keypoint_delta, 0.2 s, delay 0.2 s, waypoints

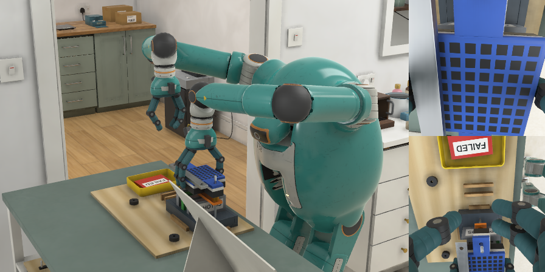R -113 558 1739, 1 100 0, 86 -1 51, 30, tips 0 -24 145, 12 23 146, -12 23 146. L -15 664 1581, -3 100 -4, 87 5 49, 103, tips 0 62 146, 12 -58 147, -12 -58 147. Base. Camera 797, 0 32 95, 100 0 0

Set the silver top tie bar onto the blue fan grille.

R500500500496499498504499502t500500500i500500500m500500500 L499500500508499504496500496t500502500i500495500m500495500 B500500500
